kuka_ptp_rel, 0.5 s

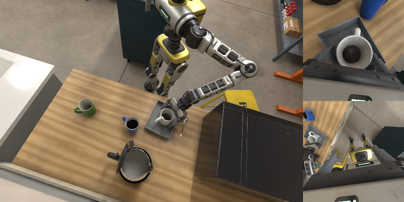R joints 155 5 -102 78 -26 100 -108, 277 34 487, 0 0 -100, 0 -100 0, 110. L joints 95 119 -119 124 -111 36 7, 311 463 65, 57 -4 -82, -7 -100 0, 110. Torso joints 484. Camera 598 642 912, -27 -33 -90, -88 47 9

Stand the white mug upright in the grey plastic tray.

R: PTP_REL {A1 0.07, A2 -0.03, A3 0.04, A4 -0.23, A5 0.05, A6 0.22, A7 -0.04}
L: PTP_REL {A1 -1.14, A2 3.12, A3 3.82, A4 2.08, A5 3.30, A6 2.37, A7 -3.07}
L: GRIP(110.0)
SET_torso({t1 -1.2})
